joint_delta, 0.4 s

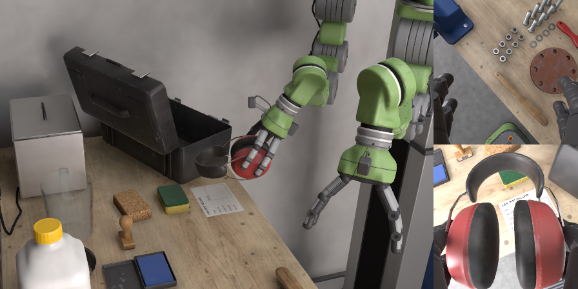R joints -53 -4 67 58 102 133 -76, 470 125 159, 51 -10 -86, -35 -93 -9, 121, tips 19 -69 147, 18 67 147, -18 65 147, -18 -67 146. L joints 45 20 76 31 131 133 -138, 490 612 274, 26 27 -93, 73 -69 1, 126, tips 18 74 147, 18 -74 147, -18 -74 147, -18 74 147. Torso joints 769. Camera 991 1283 846, -31 -83 -46, -94 33 3

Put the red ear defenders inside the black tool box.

R551360655516353646451485t499526504i500460503m500460502r500542502 L500500499501501499501500
